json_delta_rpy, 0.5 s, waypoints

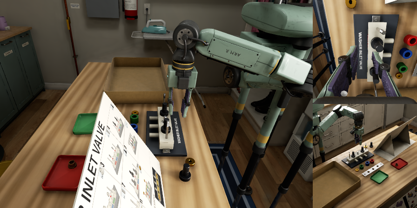R 539 275 1017, 1 0 -100, 100 0 1, 30. Base. Camera 638 844 1383, -4 -85 -52, -100 2 4

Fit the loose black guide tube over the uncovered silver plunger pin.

{"arm": {"position": {"x": -14.6, "y": 156.7, "z": -47.2}, "rotation": {"roll": 0.1, "pitch": 0.2, "yaw": 0.0}}}
